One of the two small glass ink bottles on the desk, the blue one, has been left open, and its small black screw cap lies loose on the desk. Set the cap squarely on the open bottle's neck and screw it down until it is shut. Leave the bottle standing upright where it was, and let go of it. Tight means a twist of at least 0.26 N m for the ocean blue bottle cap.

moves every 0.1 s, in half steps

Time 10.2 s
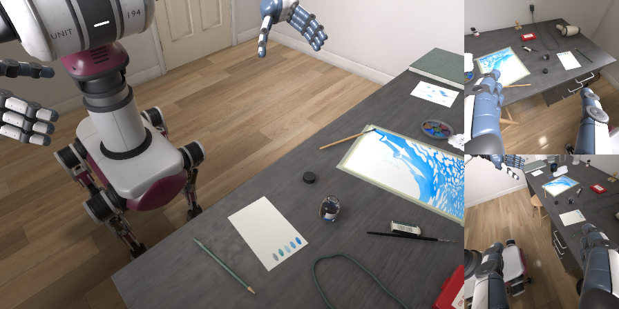C544 R427559346574557535538507408126t500425645i523574647m500574647r477574647e307543336 L536577424523555420403504476126t500576645i523426647m500426647r477426647e507567545

hold
R502508499 L502508499
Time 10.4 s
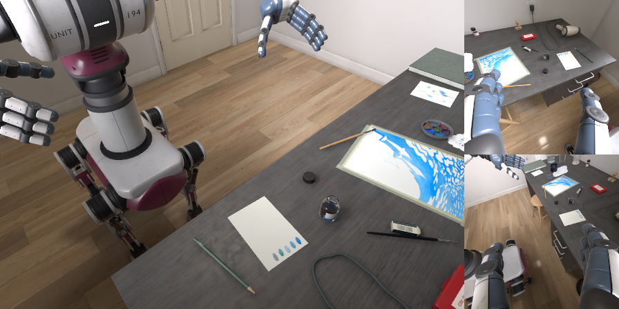C544 R427559346574557535538507408126t500425645i523574647m500574647r477574647e307543336 L536577424523555420403504476126t500576645i523426647m500426647r477426647e507567545

R503524496501500502500e504520494 L502524499501500502500e501512497
R503542496504500503500e505542488 L504544498504500503500e500530496
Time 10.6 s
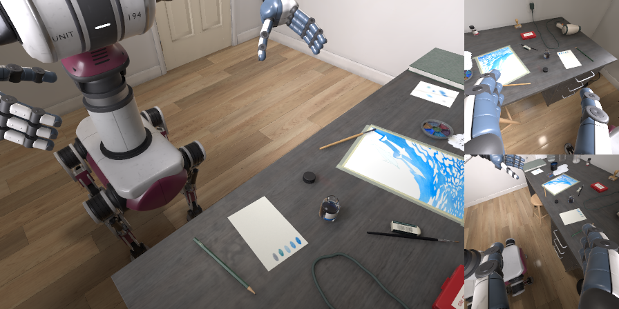C544 R427563346574558535538508408126t500425645i523574647m500574647r477574647e307544335 L536581424522556420403504476126t500576645i523426647m500426647r477426647e507568545

R504554496e505558488 L507566492504500504500e501534493
R503556496e505560491 L510590488508500507500e508528489
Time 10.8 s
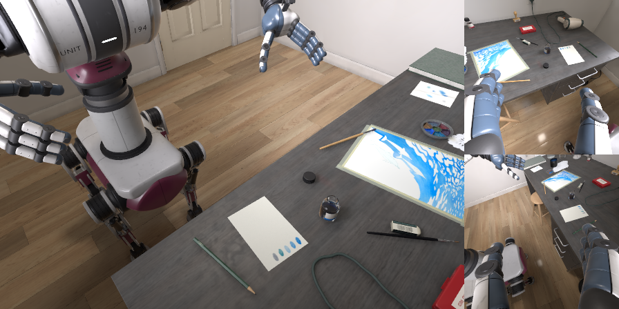C544 R428569345573558536537510408126t500425645i523574647m500574647r477574647e308550334 L537589423521558422403502476126t500576645i523426647m500426647r477426647e507571545

R500550500500500500500e503558492 L509600491512500510500e514528484
R500542500e503556492 L507596492512500512500e515532481
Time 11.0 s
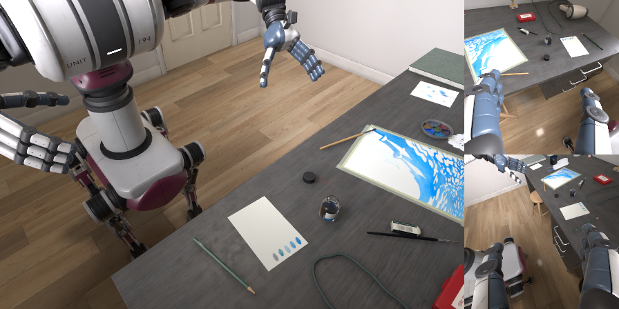C544 R428573345573558535537509408126t500425645i523574647m500574647r477574647e308557333 L537598422519562424403501476126t500576645i523426647m500426647r477426647e508574543

R500540500e503556492 L507592492512500512500e515532481
R499538503e504558494 L504588496512500510500e515534481
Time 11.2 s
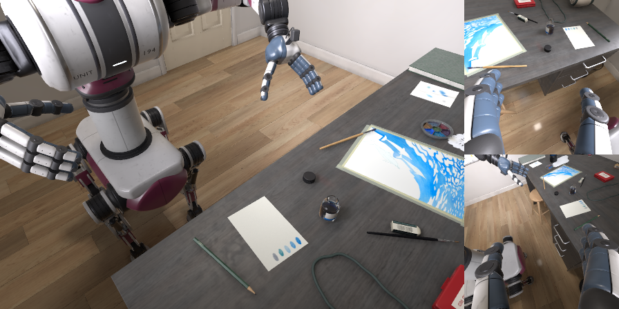C544 R428579345573558535537510408126t500425645i523574647m500574647r477574647e308563333 L538610421516567428403497476126t500576645i523426647m500426647r477426647e510578541

R499538503e504562494 L504594496512500512500e517534480
R499534503499498498500e504564494 L503588496512500510500e513536482
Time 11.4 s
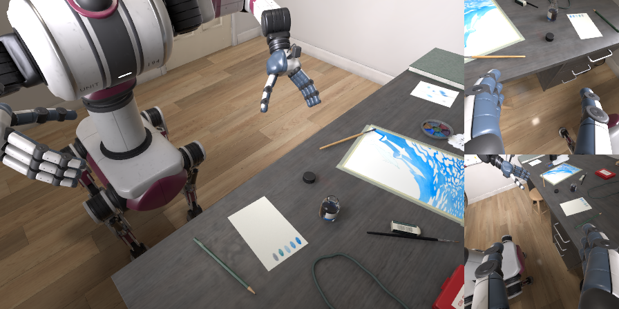C544 R428582346573558535537509408126t500425645i523574647m500574647r477574647e309569332 L538618421514570430403495476126t500576645i523426647m500426647r477426647e512581539

R497522504498498496500e504558494 L501562497508500507500e507536488
R496504504e501534497 L498526501e502522495
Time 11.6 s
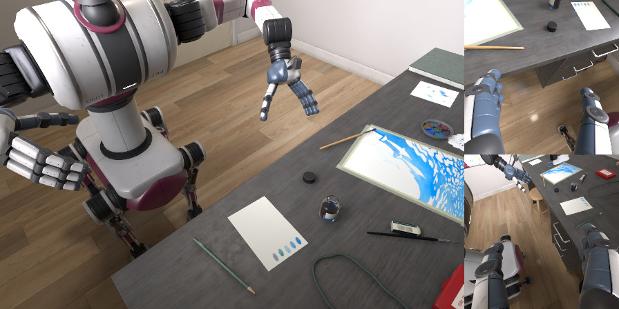C544 R427585346574558535537508408126t500425645i523574647m500574647r477574647e309576331 L538626421512573433403492475126t500576645i523426647m500426647r477426647e513585537

R497496504499500498500e501510502
Re500498500
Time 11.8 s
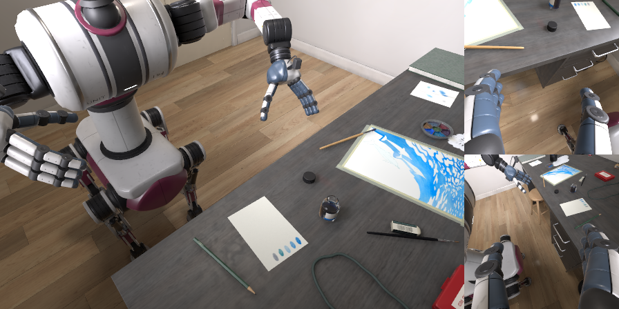C544 R427583346575557534537507408126t500425645i523574647m500574647r477574647e309577331 L538626421512572432403493475126t500576645i523426647m500426647r477426647e512586537

L500504500
hold
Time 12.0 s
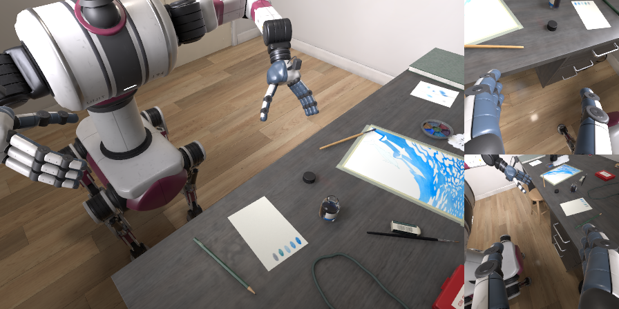C544 R427584346574557535537507408126t500425645i523574647m500574647r477574647e309577331 L538626421512573432403493475126t500576645i523426647m500426647r477426647e512586537

hold
Li500499500r500499500
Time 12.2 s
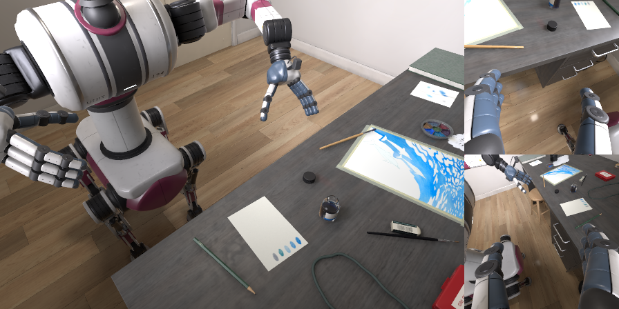C544 R427584346574557535538507408126t500425645i523574647m500574647r477574647e309577331 L538626421512573432403493475126t500576645i523426647m500426647r477426647e512586537

Li500492496r500492496
Li500484492r500484492
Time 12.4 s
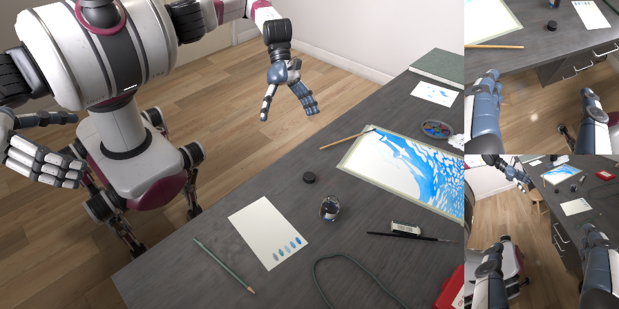C544 R427584346574557535538507408126t500425645i523574647m500574647r477574647e309577331 L538626421512573432403493475126t500576645i523422645m500426647r477422645e512586537

Li500481489r500481489
Li500485491r500485491
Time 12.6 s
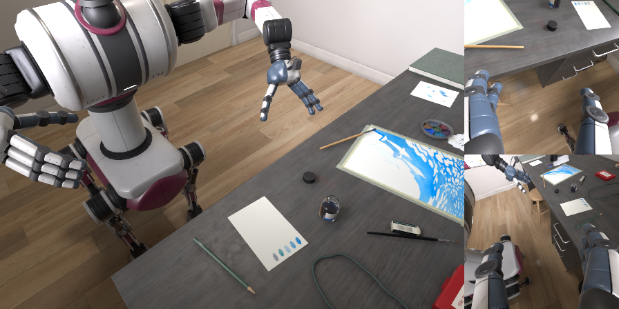C544 R427584346574557535538507408126t500425645i523574647m500574647r477574647e309577331 L538626421512573432403493475126t500576645i523409638m500426647r477409638e512586537

R500502500 Li500487491r500487491
Li500490493r500490493
